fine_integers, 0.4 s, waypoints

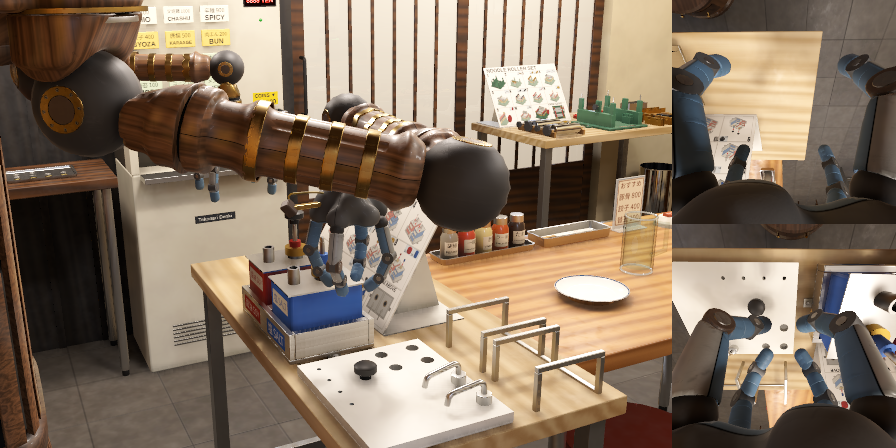R 508 -56 161, 0 1 -100, 70 71 1, 53, tips 0 -36 178, 36 0 179, 0 36 178, -36 0 179. L 498 570 195, 1 -1 -100, -70 71 -2, 176, tips 0 98 179, 97 0 179, 0 -98 179, -98 0 179. Base. Camera -26 -1191 639, 39 87 -29, 91 -42 -2
50846,-5590,16061,-11968,-29028,-135,5269,0,-3641,17828,3604,-6,17901,41,3588,17839,-3595,-44,17870,49798,56994,19460,-11864,29084,-257,17588,0,9796,17902,9748,-22,17884,4,-9752,17904,-9790,-1,17868,0,0,0

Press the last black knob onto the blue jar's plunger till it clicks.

50591,-11757,6121,-11987,-29040,-63,5266,0,-3716,17808,3592,-6,17905,41,3637,17842,-3642,-44,17872,49793,56998,19433,-11869,29089,-253,17613,0,9830,17920,9754,-14,17876,76,-9839,17935,-9808,68,17855,2,-3,-3
